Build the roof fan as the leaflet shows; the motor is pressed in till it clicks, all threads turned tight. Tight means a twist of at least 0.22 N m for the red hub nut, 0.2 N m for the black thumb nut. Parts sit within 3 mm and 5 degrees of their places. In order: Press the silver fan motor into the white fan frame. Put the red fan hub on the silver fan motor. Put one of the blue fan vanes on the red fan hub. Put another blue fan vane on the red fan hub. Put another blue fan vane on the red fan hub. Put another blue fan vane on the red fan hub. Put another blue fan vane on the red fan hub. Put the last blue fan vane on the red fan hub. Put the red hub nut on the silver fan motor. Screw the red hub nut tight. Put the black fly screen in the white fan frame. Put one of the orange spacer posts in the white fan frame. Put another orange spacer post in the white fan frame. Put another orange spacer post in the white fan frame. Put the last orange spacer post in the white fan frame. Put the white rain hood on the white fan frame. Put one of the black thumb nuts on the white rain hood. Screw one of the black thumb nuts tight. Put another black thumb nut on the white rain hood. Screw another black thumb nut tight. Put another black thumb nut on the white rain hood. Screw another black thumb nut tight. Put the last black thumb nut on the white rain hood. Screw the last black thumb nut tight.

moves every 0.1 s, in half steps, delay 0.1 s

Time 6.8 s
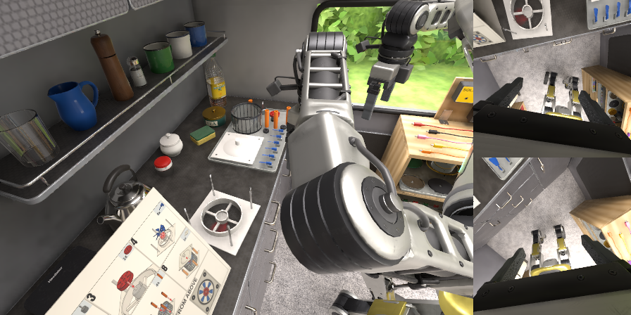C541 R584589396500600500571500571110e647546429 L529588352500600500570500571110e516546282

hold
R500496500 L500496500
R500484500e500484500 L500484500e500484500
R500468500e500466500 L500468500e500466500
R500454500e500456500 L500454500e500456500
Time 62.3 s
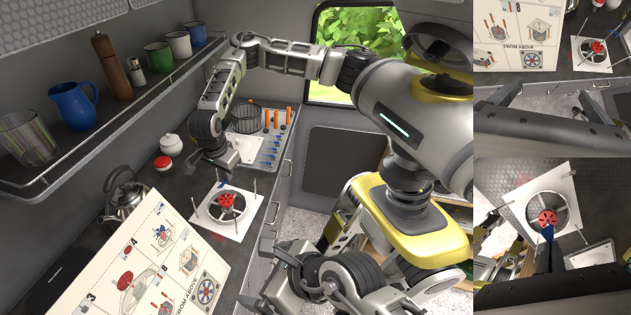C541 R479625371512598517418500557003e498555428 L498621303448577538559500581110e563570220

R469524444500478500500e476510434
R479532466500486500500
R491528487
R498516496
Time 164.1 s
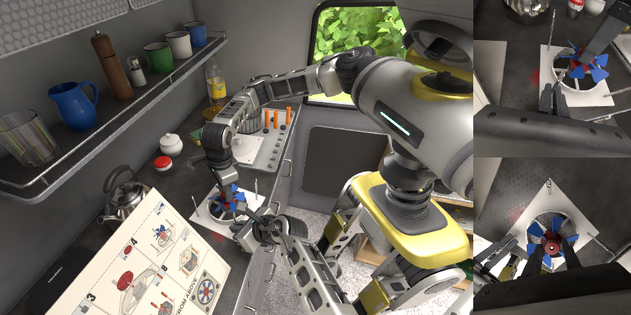C541 R477638368500600500445500583036e506589434 L483647346441564549564500577005e536599251

R500500500500386500500
R500500502502386500500
R500500500502386500500
R500498500500386500500
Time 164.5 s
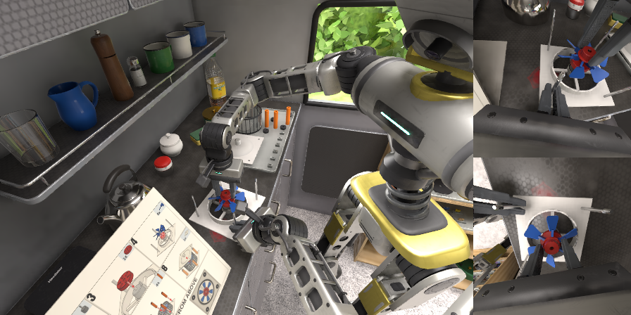C541 R477638368500600500401500513036e505586434 L483647346441564549564500577005e536599251

R500500500500386500500
R500500500500386500500
R500500500500386500500e496484502
R500500500500386500500
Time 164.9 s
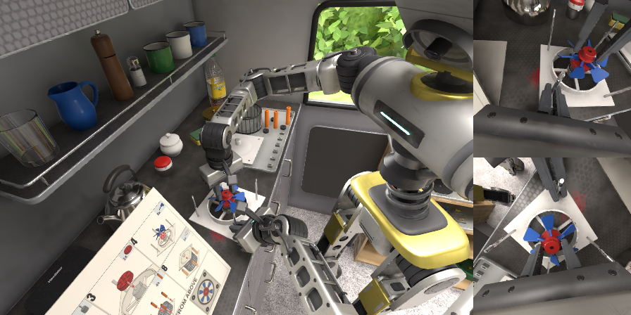C541 R477638368500600500425500433036e505584435 L483647346441564549564500577005e536599251

R500500500500394500464
R500502500500434500500
hold
hold
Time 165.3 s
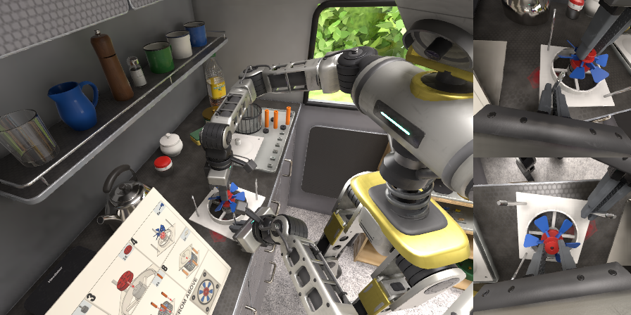C541 R477638368500600500487500401024e504581435 L483647346441564549564500577005e536599251

R500502500500500500500
hold
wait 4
R500502500500538500500
R500504500500576500500
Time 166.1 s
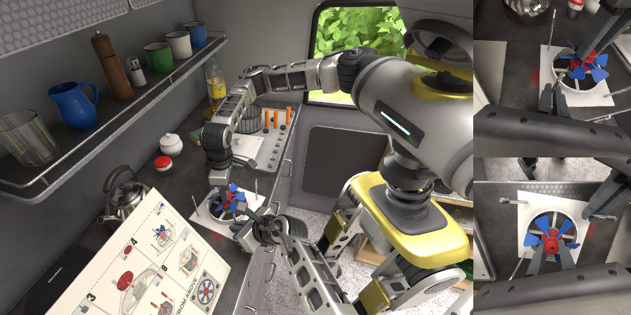C541 R477638368500600500485500401024e504581435 L483647346441564549564500577005e536599251

R500504500500590500500
R500504500500592500500e502504502
R500504500500594500500
R500504500500594500500
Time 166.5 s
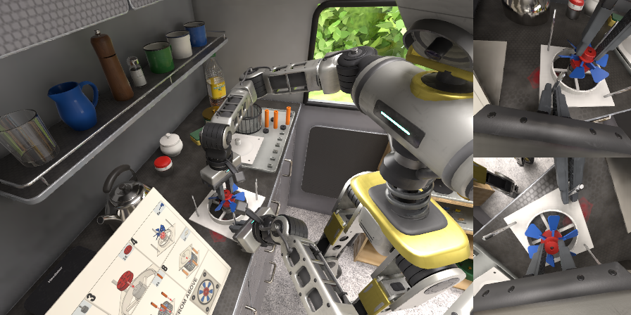C541 R477638368500600500427500431024e504583435 L483647346441564549564500577006e536599251

R500504500500592500500
R500504500500592500500
R498512500500598500500
R498520500500604500500
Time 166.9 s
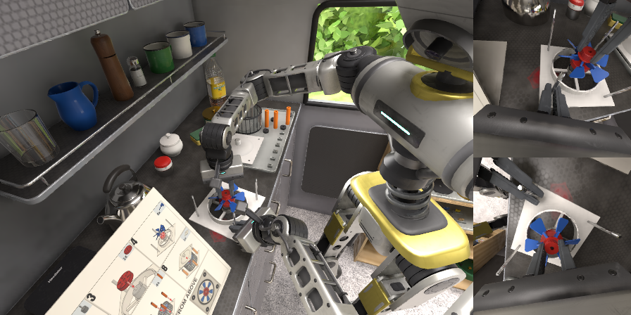C541 R477638368500600500400500494024e505585434 L483647346441564549564500577006e536599251

R498528500500606500500
R498534500500608500500e508522499
R498536500500612500500
R498536502500616500500
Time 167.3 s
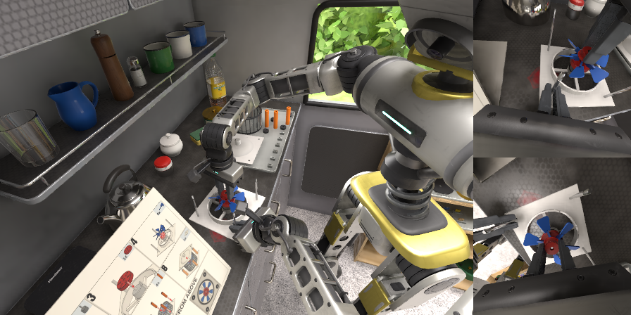C541 R478638368499600500425500566024e506588434 L483647346441564549564500577005e536599251

R498536502500618500500
R498536502500620498500
R498536502500620498500
R498536502500620498500e512526497
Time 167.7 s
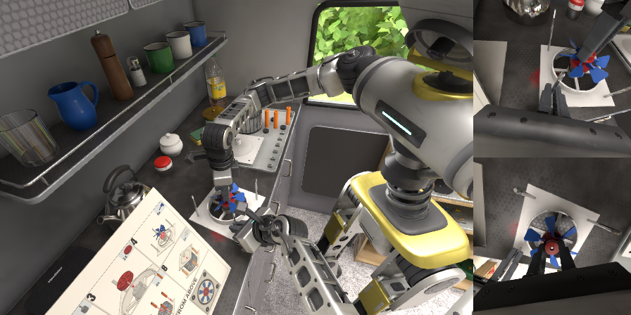C541 R478638368499600500501500600024e507592433 L483647346441564549564500577005e536599252

R498536502500620498500
R498536502500618498500
R498536502498604500500
R498536502498586500500
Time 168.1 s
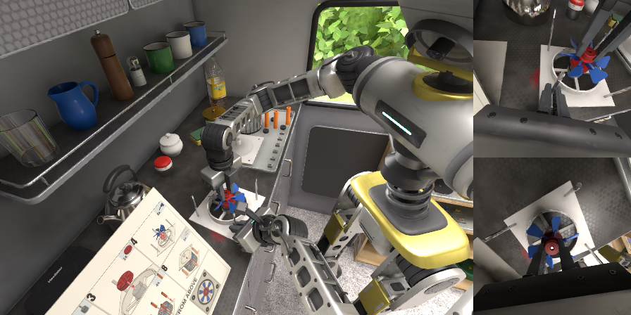C541 R478639368499600500575500566024e508596431 L483647346441564549564500577005e536600252

R498536502500576498500
R498536502500566498500
R498536502500530500500
R498536502500492500500
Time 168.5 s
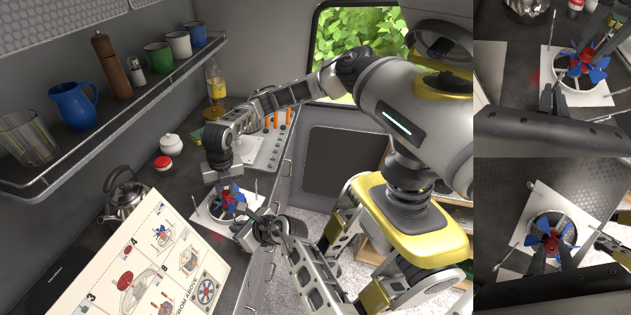C541 R478639368499600500597500524024e510599430 L483647346441564549564500577005e536600252

R498536502500472500500
R498536502500466500500e505498510
R498536502500462500500
R500536502500460500500
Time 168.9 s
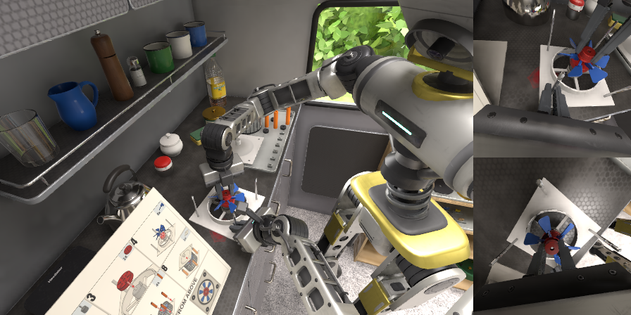C541 R477639367499600500592501540024e509598431 L483647346441564549564500577006e536600252

R500536504500460500500
R500536504500458500500
R500536504502458500500
R500536504502458500500
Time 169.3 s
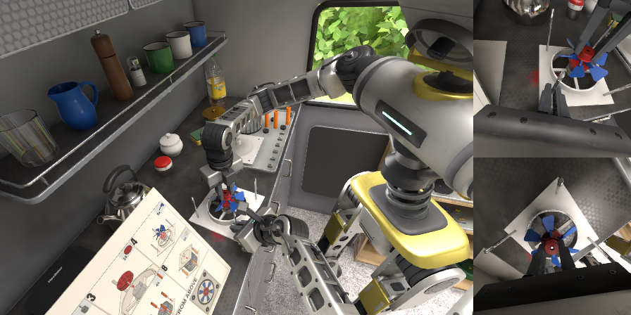C541 R477639367499600500578501563024e509597431 L483647346441564549564500577005e536600251

R500536504500460498500
R500536504500460498500
R500536504500462500500
R500536504502468498500
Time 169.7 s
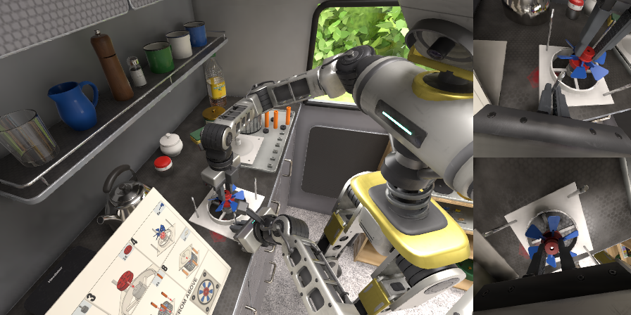C541 R477639367499600500557501582024e508595432 L483647346441564549564500577005e536600251

R500536504502494498500
R500536504502522500500
R500536504502536500500
R500536504500538498500
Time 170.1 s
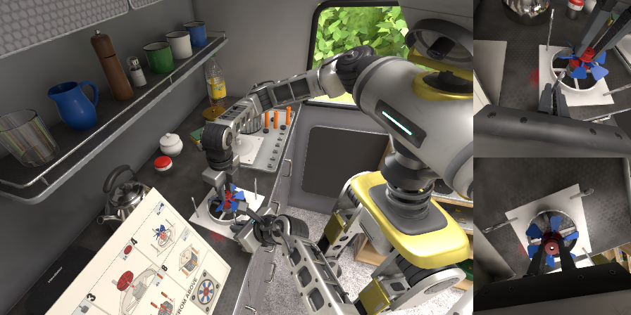C541 R477639367499600500557501582024e508595432 L483647346441564549564500577005e536600251

R500536504500528498500
hold
hold
R500518504
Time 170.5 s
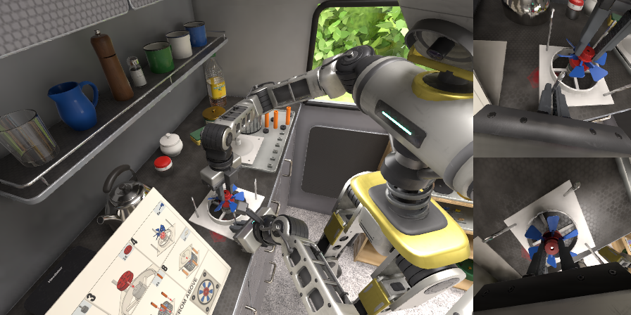C541 R477639367499600500568501573024e508596431 L483647346441564549564500577005e536599251

R500506504500504498512e500494506
R500502504
hold
hold
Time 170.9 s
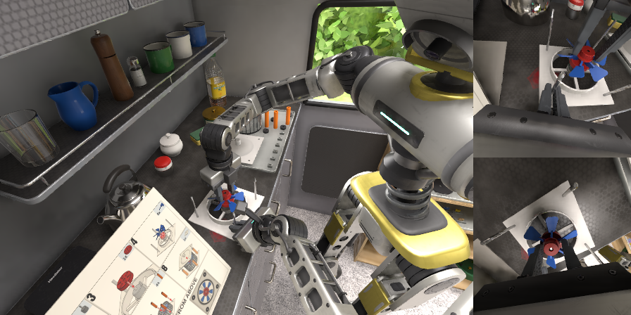C541 R477639368500600500569500572036e508595432 L483647346441564549564500577005e536599251

R500498498
R500490498
R500484498500496500540
R500488498500474500540
R498496500500452500540
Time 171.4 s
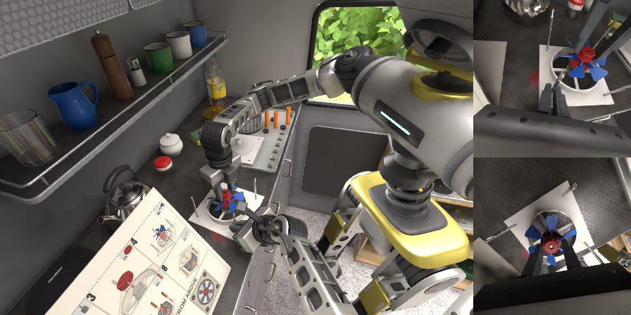C541 R477637368500600500569500573038e508595432 L483647346441564549564500577005e536599251

R498500500500442500515
R500502500500444500500
R502508500500464500500
R500512500
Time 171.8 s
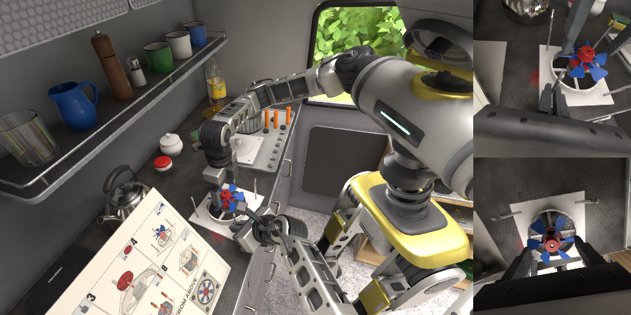C541 R477636368500600500536500593084e507593432 L483647346441564549564500577005e536599251

R500514500
R500514500
hold
R500506500
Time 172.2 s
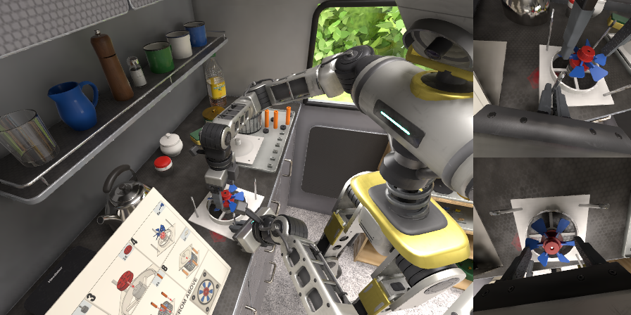C541 R477638368500600500530500595084e508593432 L483647346441564549564500577005e536599251

R500496500
R502486500500494500500
R500488500500458500500
R500494500500420500500
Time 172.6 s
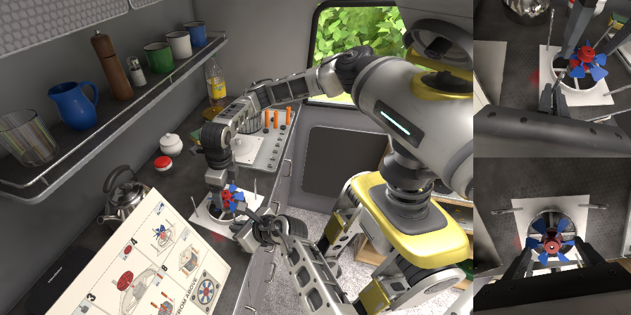C541 R477637367500600500528500596084e507593432 L483647346441564549564500577005e536599251

R500500500500400500500
R500500500500398500500
R500500500500410500500
R500502500500428500500e497486506
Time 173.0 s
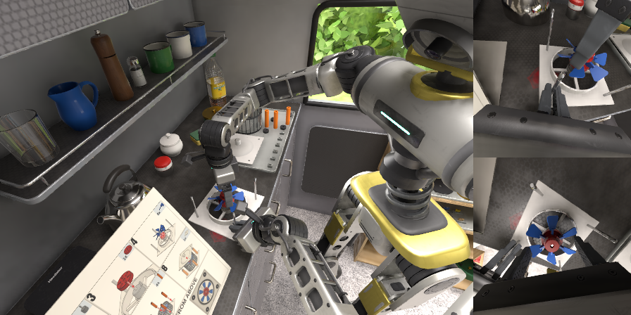C541 R477636367500600500462500593084e506590433 L483647346441564549564500577005e536599251

R500506500500458500500
R500510500
R500514500500498500500
R500514500
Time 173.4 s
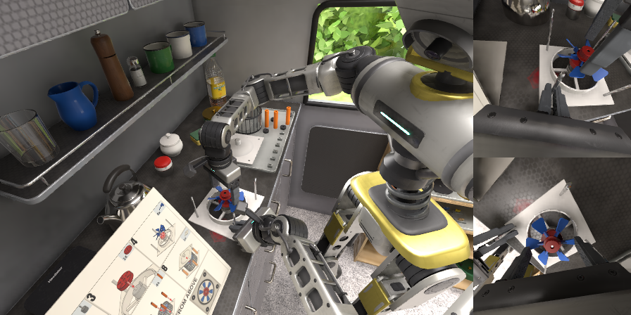C541 R477637368500600500433500574084e506589433 L483647346441564549564500577005e536599251

hold
hold
R500496500
R500486500500494500500
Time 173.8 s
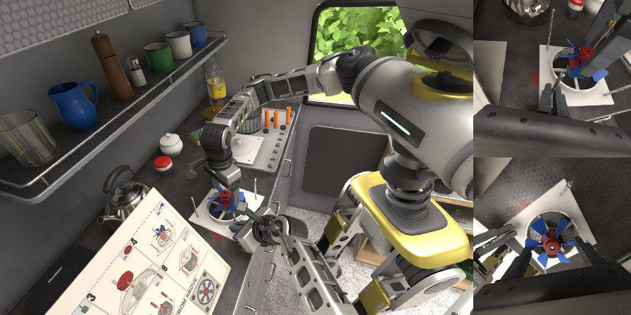C541 R477638367500600500433500574084e506589433 L483647346441564549564500577006e536599251

R500486500500458500500
R500494502500418500500
R500498500500400500500
R500500500500398500500
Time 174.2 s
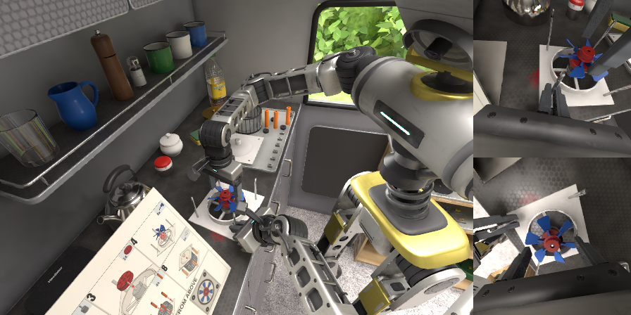C541 R477636368500600500413500550084e506587434 L483647346441564549564500577005e536599251

R500500500500410500500
R500500500500428500500
R500506500502458500500
R500512500
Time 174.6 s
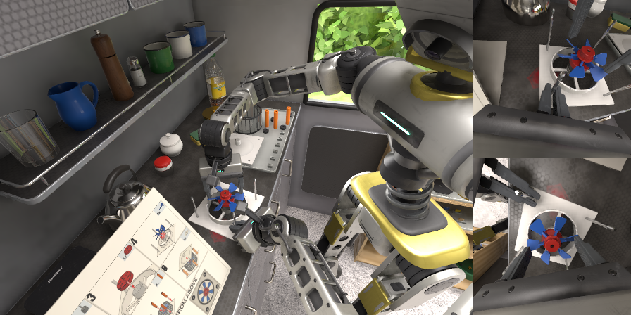C541 R477636368500600500401500485084e505585434 L483647346441564549564500577005e536599251

R500514500500498500500
R500512500
R500508500
hold
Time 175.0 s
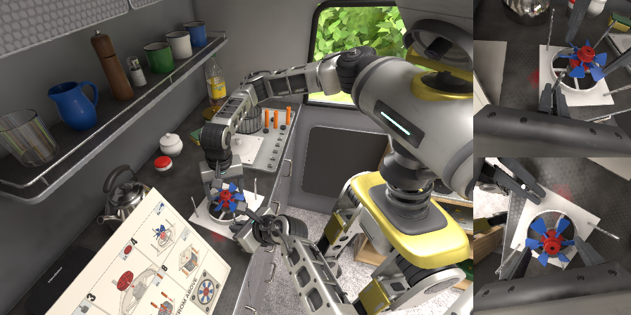C541 R477638368500600500402500479084e505586434 L483647346441564549564500577005e536599251

hold
R500492500
R502474498e494484500
R503456488
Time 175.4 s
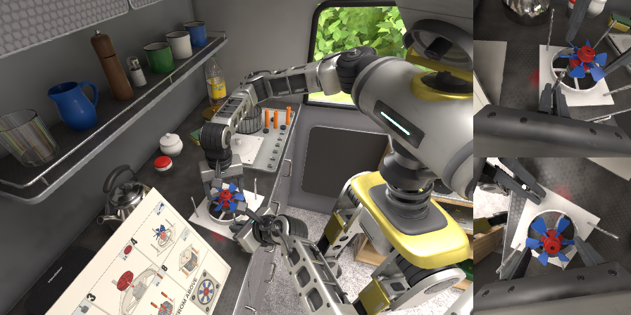C541 R477637367500600500402500479084e505586434 L483647346441564549564500577005e536599251

R504448478
R506454471
R506466473
R503486486
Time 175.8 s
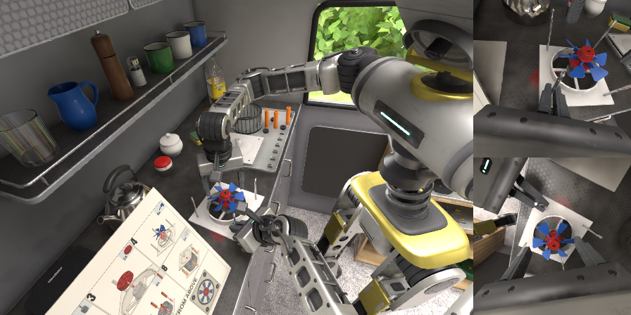C541 R478627363500600500402500479084e502582431 L483647346441564549564500577005e536600251

R502500496
R500506500
hold
hold
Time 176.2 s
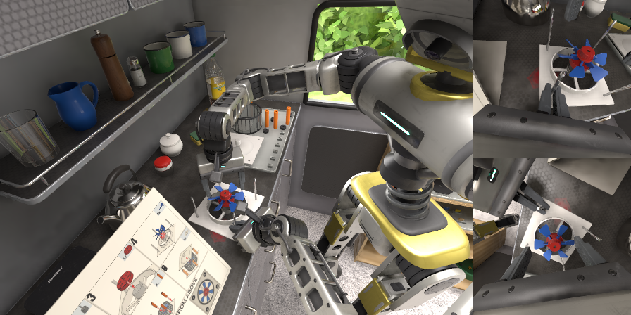C541 R478627361500600500402500479084e501582429 L483647346441564549564500577005e536600251

hold
R503500512500500500460 L500500500500500500525
R508500525500500500460
R514500543500500500460
R517502559500500500466 L504500498
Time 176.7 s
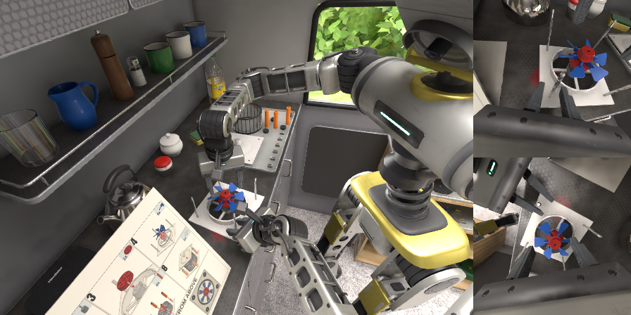C541 R479627364500600500402500479054e502581432 L483647346441564549564500577030e536600251

R523502578 L515494487
R528502594 L528490476
R531502602 L540486469
R531502602500500500500 L549484466498498498500
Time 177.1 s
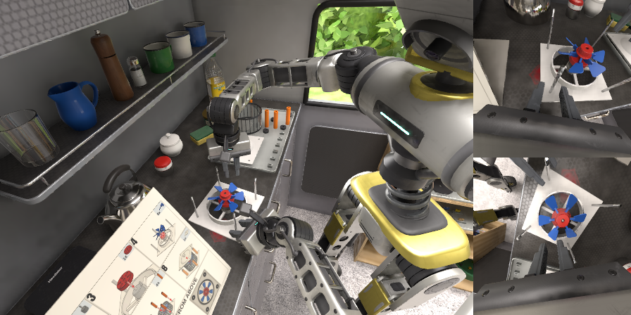C541 R484627381500600500402500479020e512579447 L486646343441564549564500577030e539599248

R531500602 L559484467496496496500
R531502602 L570484472496494494500
R531502602 L576484478496494494500e522500480
R531502602 L575484482496494494500
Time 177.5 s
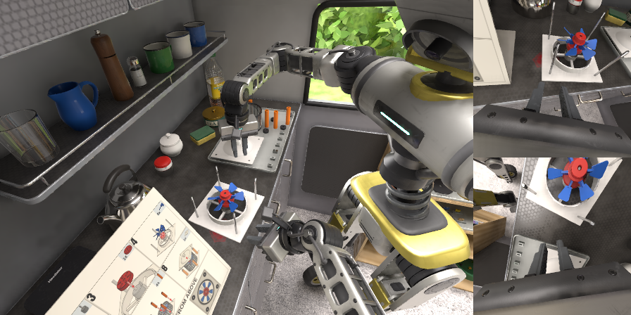C541 R490627403500600500402500479020e530572463 L499642337441567546562500579030e546599241

R529502602 L559488487496494494500
R531502602 L540492493496496494500
R531502602 L520496496
R529502602
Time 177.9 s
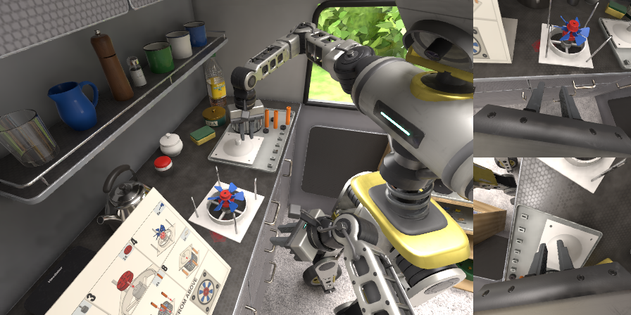C541 R496628425500600500402500479020e551561472 L512639334442570542559500581030e549600239

R529502602e572462502
R531502602
R529502602
R531502602
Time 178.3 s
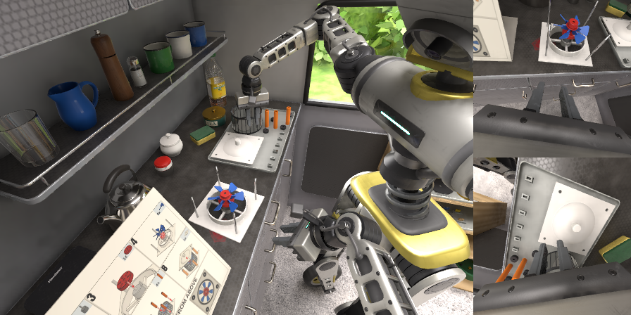C541 R503628448500600500402500479020e567551472 L513639334443571541559500581030e549600239

R531502602
R530502600
R526502590
R523500578e518500497
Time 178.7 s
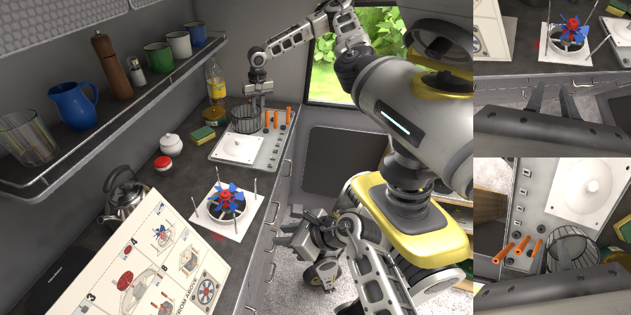C541 R509629470500600500402500479020e576546471 L513639334443571541559500581030e549600239

R517500557e512506499
R511500537
R506504520
R500506506
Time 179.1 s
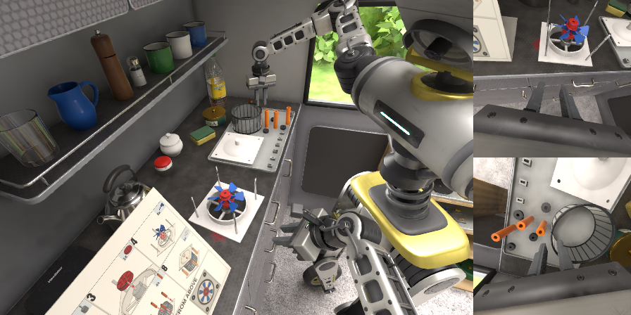C541 R513629484500600500402500479020e578547471 L513639334443571541559500581030e549600239

R498506500
hold
hold
hold
